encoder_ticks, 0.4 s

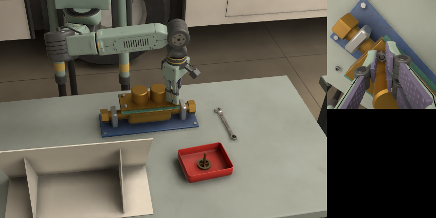R joints 10 113 -78 100 -65 96 38, 566 333 124, 0 1 -100, 82 -57 0, 11. Torso joints 604. Base. Camera 1814 241 1130, -76 3 -65, 2 100 3
2166,3339,1158,3181,1312,3145,2479,11,604,0,0,2048

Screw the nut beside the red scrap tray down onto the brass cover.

2165,3336,1156,3178,1311,3148,3048,7,604,0,0,2048
